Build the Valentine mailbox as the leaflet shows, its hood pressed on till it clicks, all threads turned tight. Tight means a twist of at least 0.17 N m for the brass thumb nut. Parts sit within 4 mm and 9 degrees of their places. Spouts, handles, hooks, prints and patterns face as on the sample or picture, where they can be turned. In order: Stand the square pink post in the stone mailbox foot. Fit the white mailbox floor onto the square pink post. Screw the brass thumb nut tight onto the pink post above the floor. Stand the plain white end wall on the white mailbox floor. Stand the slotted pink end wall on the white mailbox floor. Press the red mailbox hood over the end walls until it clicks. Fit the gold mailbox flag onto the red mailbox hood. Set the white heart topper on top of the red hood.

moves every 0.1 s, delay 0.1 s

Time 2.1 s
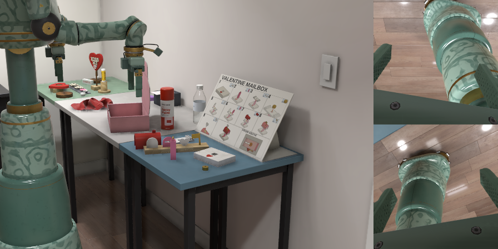C516 R455591688500600500532500405110e389531657 L374591750500600501532500405110e302523751

Re502500496
Re504500491
L500500500
hold
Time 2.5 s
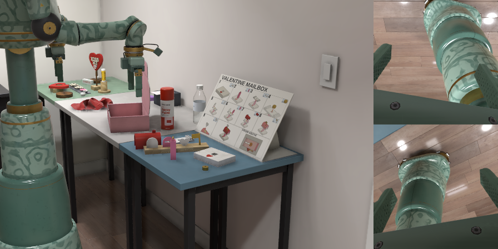C516 R455591688500600499532499405110e391531654 L374591750500600500532500405110e302523751

hold
hold
B502504504
B508512512
B515522523
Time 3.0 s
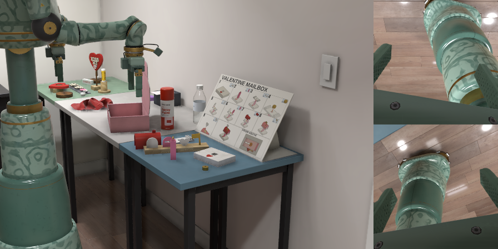C516 R455591689500600500532500405110e391531655 L374591751500600501532501405110e302523752

B522532533
B526540541
B529545546
B529546547
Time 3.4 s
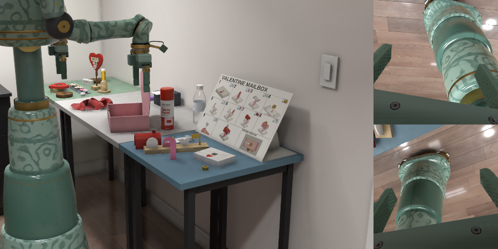C516 R460591712500600500541500409110e398531673 L373591767500600501541501409110e302523761

B528545546
B525540541
B521533534
B516523524
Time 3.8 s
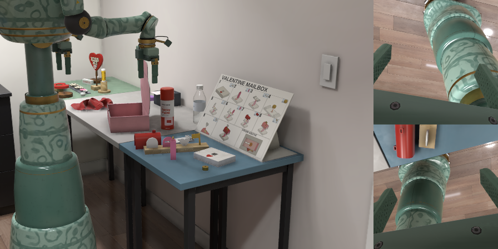C516 R462591748500600500552499415110e406531700 L369591791500600500552500415110e299523775

B509512513
hold
hold
hold
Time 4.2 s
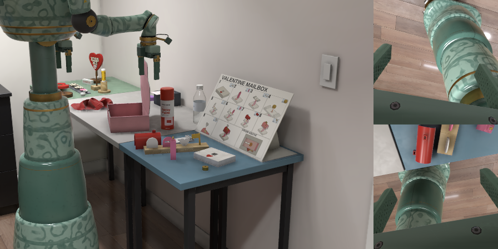C516 R462591761500600499556499417110e409531710 L367591799500600500556500417110e298523780

hold
hold
hold
Re513500487
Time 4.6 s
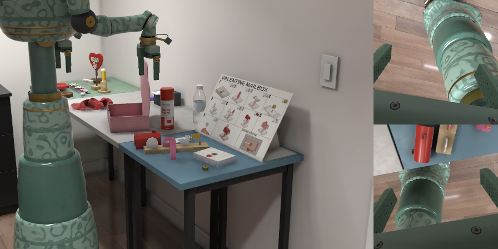C516 R462591760500600500556499417110e409531710 L367591799500600500556500417110e298523780

R500499499e526498476
Re533495472
Re535491474
R500500501e537488476
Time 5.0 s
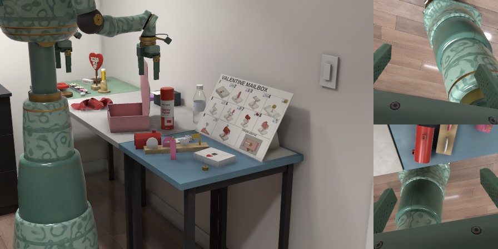C516 R462591760501600500556499417110e417530703 L367591798500600501556500417110e298523780

Re538485479
R499500500e537483483
Re537480487
Re536478490
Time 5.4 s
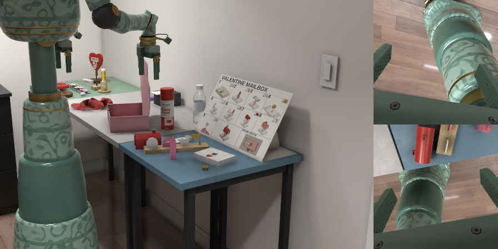C516 R462591760501600499556499417110e436522693 L367591798500600500556500417110e298523780

R500499500e534477494
R499499500e533475497
Re531474500
Re529474503
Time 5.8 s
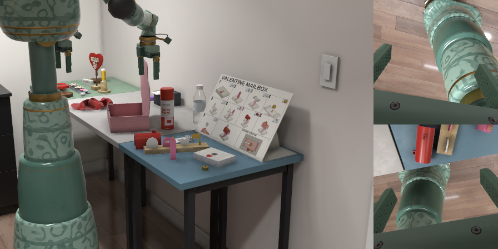C516 R462591760501600499556499417110e449512692 L367591798500600500556500417110e298523780

R499500500e527474507
R499500500500499501500e525473510
Re523473512
R500499500500500501500e521473514
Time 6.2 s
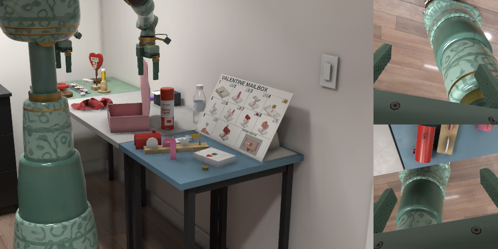C516 R462591760501600500556499417110e457504695 L367591798500600501556500417110e298523780

R499499500e518473517
Re515475518
hold
hold
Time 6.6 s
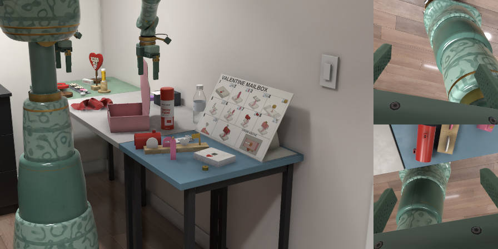C516 R462591760501600500556499417110e466492702 L367591798500600500556500417110e298523780

R499500499
hold
hold
hold
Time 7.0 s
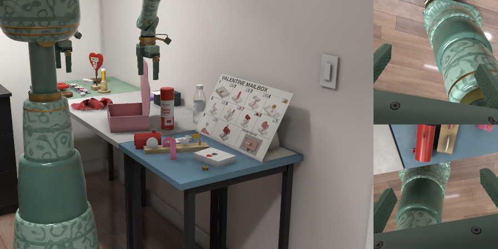C516 R462591759500600500556500417110e466492702 L367591798500600500556500417110e298523780

L500501500
R500499500 L500502500
Re503499501 L500503500e500504500
L500504500e500506500
L500506500e500507499
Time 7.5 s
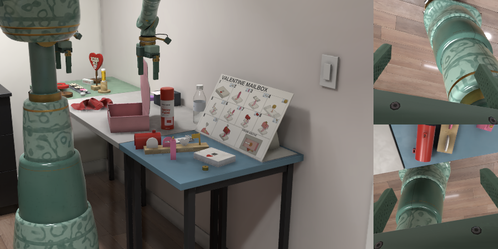C516 R462591759500600500556500417110e466492702 L367592798500600500556500417110e298524780

Re502503498 L500507500e500507500
Re503504498 L499508500e500508500
Re503504498 L499509500e500510500
Re504504497 L500510500e500511500
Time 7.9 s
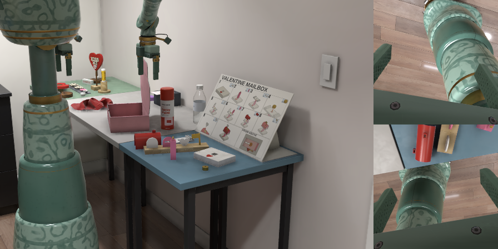C516 R462591759500600500556500417110e467494701 L367596798500600500556500417110e298528780

Re504505497 L500512500e500512500
Re504506497 L500513500e500513500
R500499500e504506496 L500514500e500514500
Re504506496 L500515500e500515500
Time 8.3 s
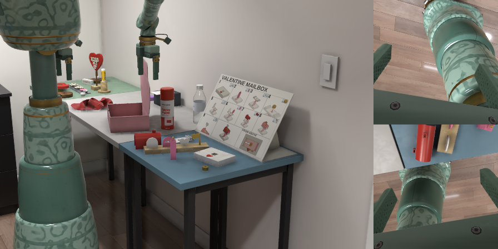C516 R462591759500600500556500417110e469496700 L367601798500600500556500417110e298534780

Re504507497 L500516500e500516500
Re504507496 L500517500e500518500
Re505507496 L500517500e500518500
Re504508496 L500518500e500519500
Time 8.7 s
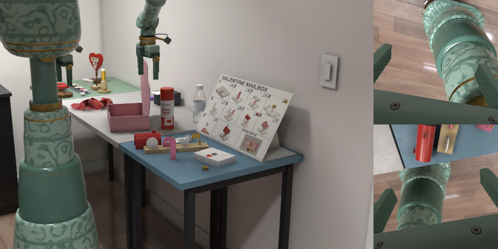C516 R462591760500600500556500417110e470498699 L367607798500600500556500417110e298539780

Re504508496 L499519500e500520500
Re504509496 L499520500e500521500
Re504509496 L500521500e500521500
Re504508497 L500522499e500521500
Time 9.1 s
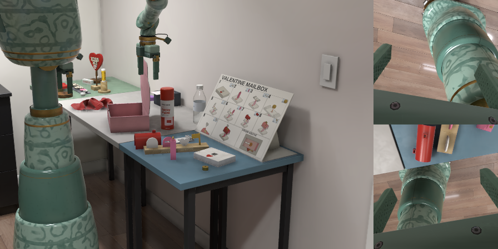C516 R462591759500600500556500417110e472502697 L367615798500600500556500417110e298547780

R500499500e504508497 L500522499e500521500
Re504509496 L500522500e500521501
Re503509497 L500523500e500521501
R500500500e503509497 L500524500e500521501
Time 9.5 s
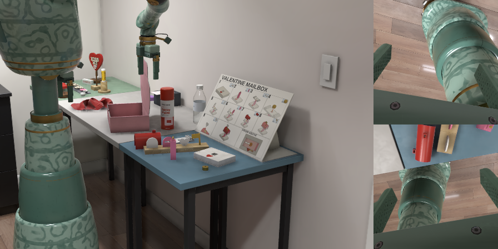C516 R462591759500600500556500417110e474505695 L367625798500600500556500417110e298556781

Re503509497 L500524500e500521501
Re503509497 L499522500e500521501
Re503509498 L499521500e500521501
Re503509498 L500521500e500521501
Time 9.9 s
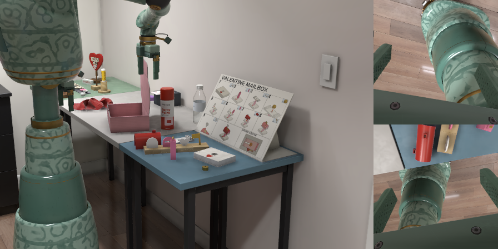C516 R462591759500600500556500417110e475509694 L367635798500600500556500417110e298565781

Re503509498 L500521500e500521500
Re502509498 L500521500e500521500
Re502509498 L500521500e500521500
Re502509498 L500521500e500521501
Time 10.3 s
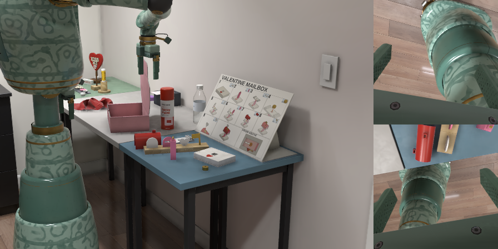C516 R462591759500600500556500417110e476513693 L367644798500600500556500417110e298574781

Re502509498 L500520500e500521501
Re502509498 L500522500e500521501
R500500500e502509499 L500522500e500521501
Re502509499 L499522500e500521500
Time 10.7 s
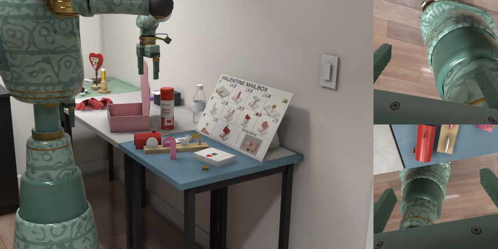C516 R462591760500600500556500417110e477516692 L367653798500600500556500417110e298582781

Re502509499 L500522500e500521500
Re502509499 L500521500e500521501
R500500500500499500500e502509499 L500521500e500521501
Re502510499 L499521500e500521500
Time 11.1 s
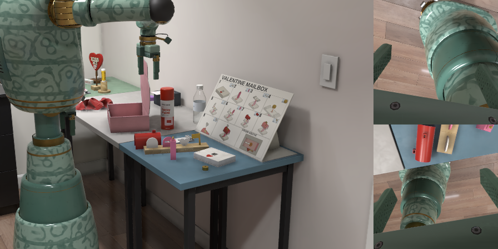C516 R462591760500600500556500417110e478521691 L367663798500600501556500417110e298593782

Re502510499 L499521499e500521500
Re502510499 L500520500e500521500
Re501509500 L500519500e500520500
Re501509500 L500518500e500519500
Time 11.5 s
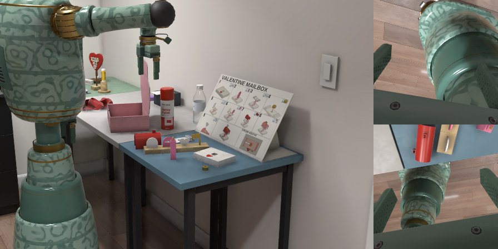C516 R462591760500600500556500417110e479525690 L367672798500600500556500417110e298602782

R500500500e501508500 L500518500e500518501
Re501508500 L499517500e500516502
Re501507500 L500516500e500514501
R500501500e501507501 L500515500e501513501
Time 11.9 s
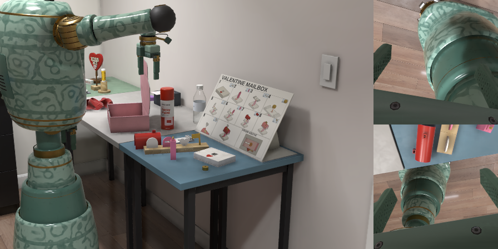C516 R462591760500600500556500417110e479528690 L367678798500600500556500417110e298607782

Re501506501 L500514500e501513501
Re501506501 L499513500e500512501
Re501505501 L499511500e500510501
Re501505501 L500510500e500509501
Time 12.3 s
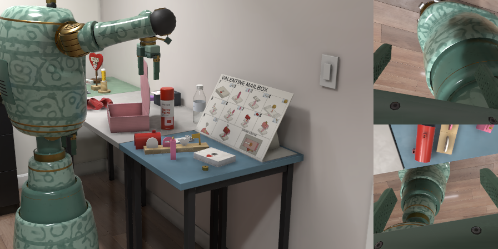C516 R462591760500600500556500417110e479530690 L367684798500600500556501417110e298613782

Re500504501 L500509499e501508501
R500501499e501504501 L500508499e501508501
Re500503500 L500507500e500506501
L500506500e500505501
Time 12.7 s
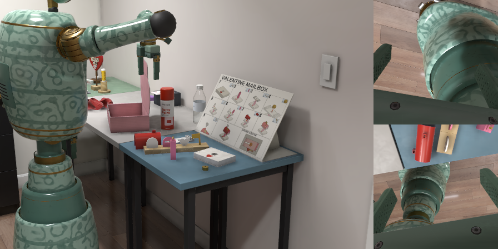C516 R462591760500600500556500417110e479532689 L367688798500600500556501417110e298616783

L500504500e500504501
L500503500
hold
hold
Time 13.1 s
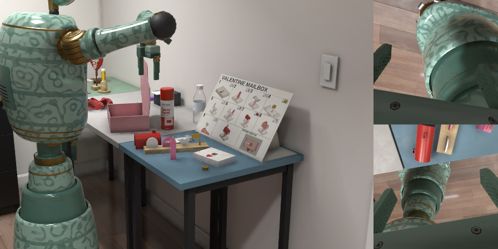C516 R462591759500600500556500417110e479533689 L367690798500600500556500417110e298618783

hold
R502501497499501500460
R505501493499502499460
R510501488500505499460
R514503483500507500468
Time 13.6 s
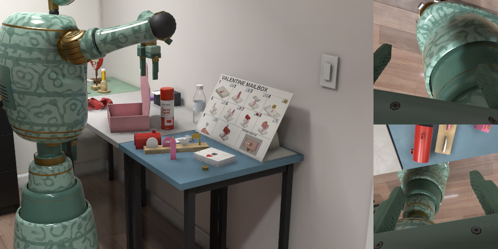C516 R463591758500600499555499416071e479533688 L367690798500600500556500417110e298618783

R517506479500510500500
R520509476500512500500
R520513475500513500500
R520517475500513500500
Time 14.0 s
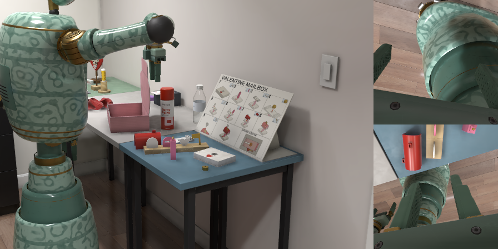C516 R471594749500600500541500409039e477537675 L367690798500600500556500417110e298618783

R519521476499513500500
R519524477499513500500
R517530479500512499500
R516535481500511499500
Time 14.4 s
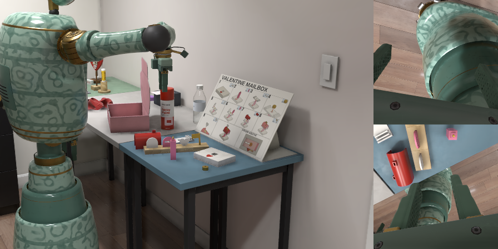C516 R478602740500600499525499403039e474542668 L367690798500600500556500417110e298618783

R513540484500509500500
R511543487500508500500
R509546490500506500500
R506547492500504499500
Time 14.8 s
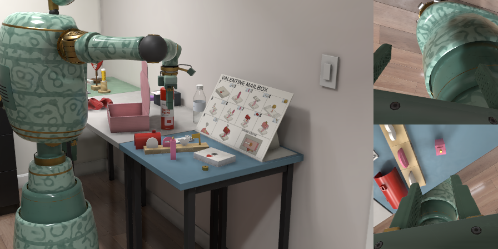C516 R484618733500600499512499401039e473550663 L367690798500600500556500417110e298618783

R503543495500503499500
R501535498
R500524500
R500515500
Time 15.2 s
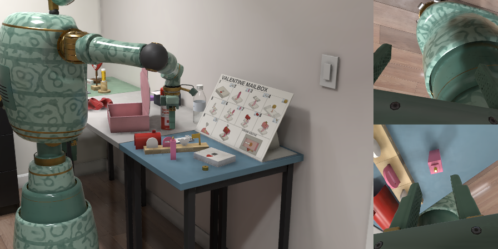C516 R486636731500600499507499400039e473557665 L367690798500600501556501417110e298618783

R500507500
hold
hold
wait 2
R500505500
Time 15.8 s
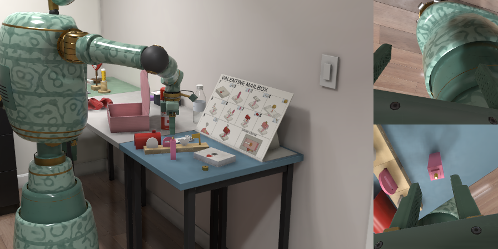C516 R486641731500600499507499400039e474558665 L367690798500600500556500417110e298618783

R501511499
R501521499501501500500
R502528499
R501529500
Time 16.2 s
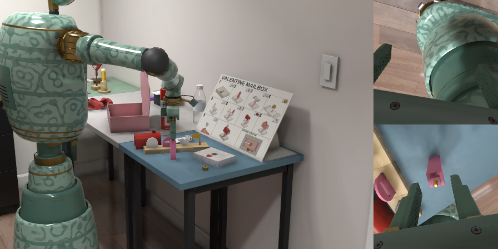C516 R487647730500600500506500400039e474560666 L367690798500600500556500417110e298618783

R500523500
R499515500
R500509500
hold
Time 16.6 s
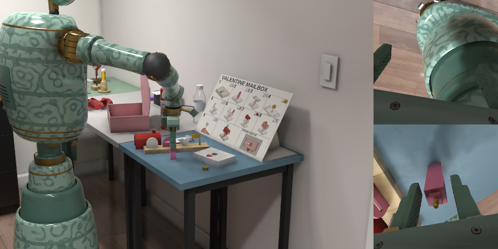C516 R487656730500600500506500400039e475565669 L367690798500600500556500417110e298618783

hold
hold
R499499500500500500461
hold
R500500500
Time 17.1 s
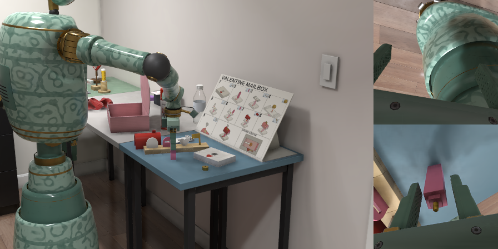C516 R487656730501600500506500400037e475565669 L367690798500600500556500417110e298618783

hold
hold
hold
R500495500
R501489500
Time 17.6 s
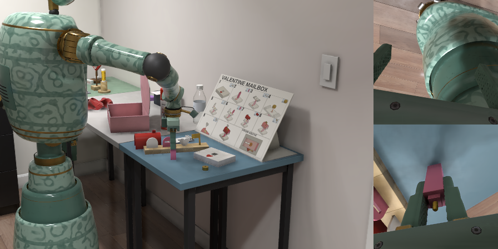C516 R487656730500600500506500400021e475565669 L367690798500600500556500417110e298618783

R506481499500498500500
R513475499500494500500
R524474499500488500500
R534476498500484500500
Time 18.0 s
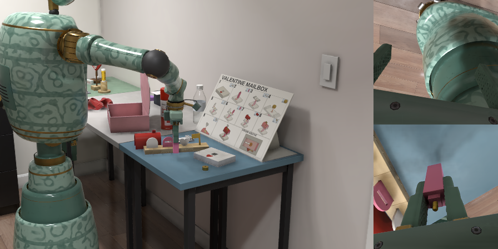C516 R491648730500600500512500401021e474562667 L367690798500600500556500417110e298618783

R540482497499481500500e504492506
R543487497500479500500e506495511
R544494497500479500500e507499514
R544498497500479499500
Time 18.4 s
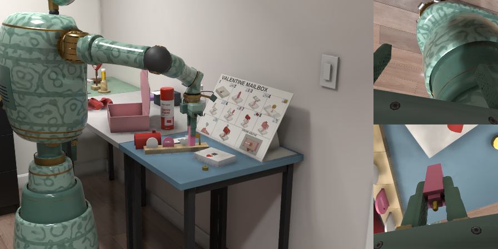C516 R508641729500600500539500408021e476559669 L367690798500600500556500417110e298618783

R542504498500479499500
R539508498500481499500
R528514498500486499500
R518517499500491499500
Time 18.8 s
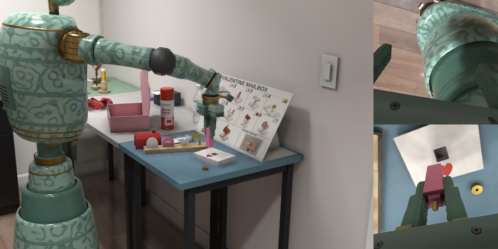C516 R525643728500600500563500422021e479561677 L367690798500600500556501417110e298618783

R508515499
R502510500
R500504500
hold
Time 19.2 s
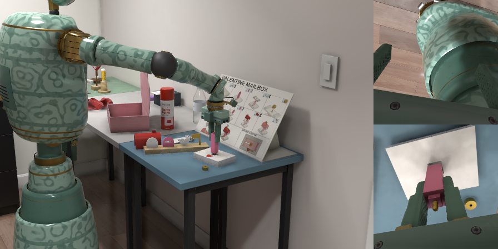C516 R528648728500600500567500426021e480565682 L367690798500600500556501417110e298618783

hold
hold
hold
hold
R499499499
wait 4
R500501500
R500502501499499500500
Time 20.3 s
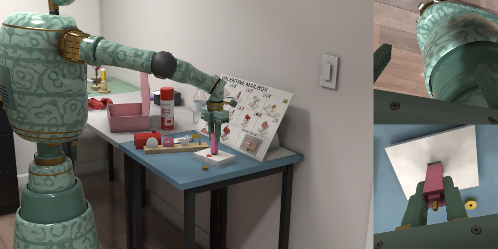C516 R528648728500600500567500426021e479565681 L367690798500600500556500417110e298618783

R500502501
R500503500
R500504499
R500505500
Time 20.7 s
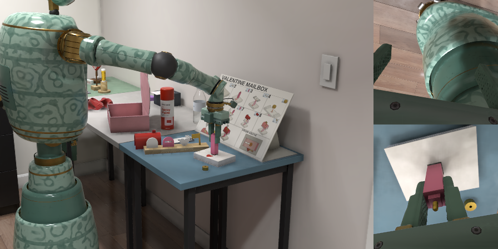C516 R528650728500600499568499427021e480566683 L367690798500600500556500417110e298618783

R500505500
R499506500
R499507500
R499508500500500500500
